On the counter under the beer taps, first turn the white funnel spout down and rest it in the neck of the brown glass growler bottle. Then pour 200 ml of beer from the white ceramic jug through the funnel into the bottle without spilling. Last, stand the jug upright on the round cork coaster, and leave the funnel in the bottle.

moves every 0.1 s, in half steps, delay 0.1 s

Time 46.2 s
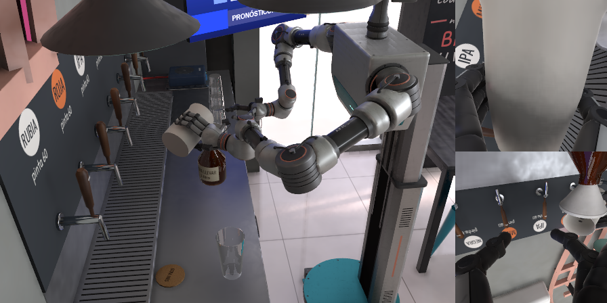C532 R498704652407490466534500406054t500463645i523603629m500535647r477602629e561653735 L457684581415500552512597519100t500563645i523446647m500446647r477446647e539656476

L504492502493500504500
L503494500494500503500
hold
hold
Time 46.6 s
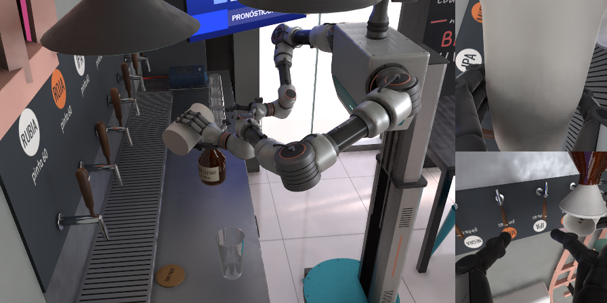C532 R498704652407490466534500406054t500463645i523603629m500535647r477602629e561653735 L458683581415500553509599514100t500563645i523446647m500446647r477446647e539655476

hold
hold
hold
hold
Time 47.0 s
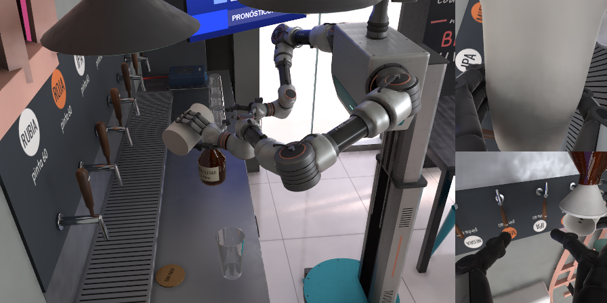C532 R498704652407490466534500406054t500463645i523603629m500535647r477602629e561653735 L458683581415500553509599514100t500563645i523446647m500446647r477446647e539655476

hold
hold
hold
hold
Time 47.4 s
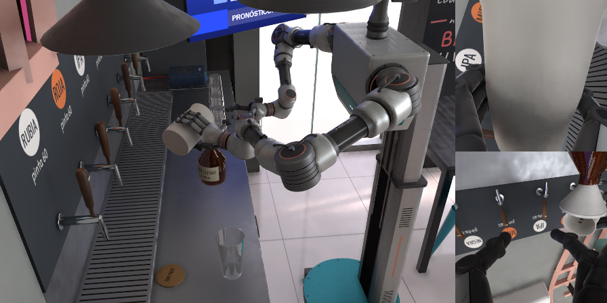C532 R498704652407490466534500406054t500463645i523603629m500535647r477602629e561653735 L458683581415500553509599515100t500563645i523446647m500446647r477446647e539655476

hold
hold
hold
hold
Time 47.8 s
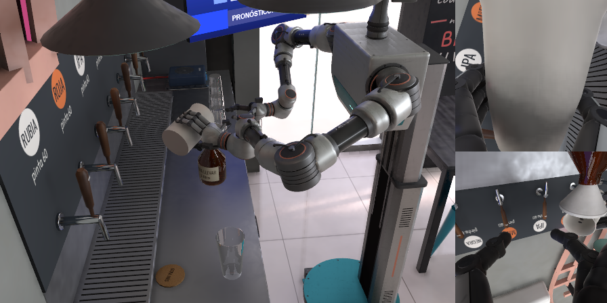C532 R498704652407490466534500406054t500463645i523603629m500535647r477602629e561653735 L458683581415500553509599515100t500563645i523446647m500446647r477446647e539655476

hold
hold
hold
hold
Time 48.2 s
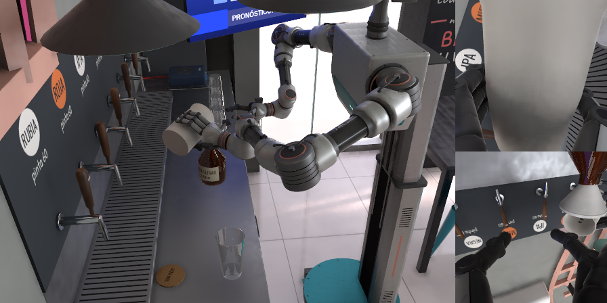C532 R498704652407490466534500406054t500463645i523603629m500535647r477602629e561653735 L458683581415500553509599515100t500563645i523446647m500446647r477446647e539655476

hold
L501496501497500503500
L501494501
L501494501496500501500
